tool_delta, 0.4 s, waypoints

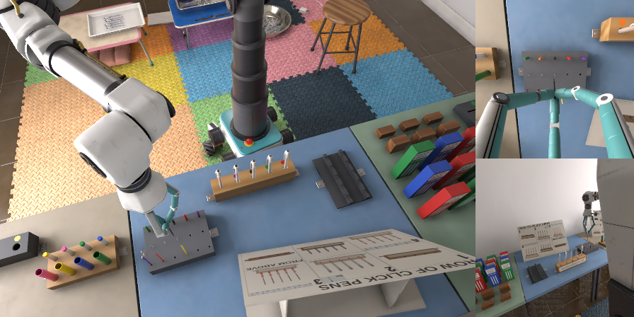R -188 624 234, 0 100 0, 97 0 -22, 0, tips 0 -6 199, 6 4 200, -6 3 200. Camera 1556, -4 84 54, 100 4 0

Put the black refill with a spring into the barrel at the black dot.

R503501525500500500499t500501500i498499499m503498499
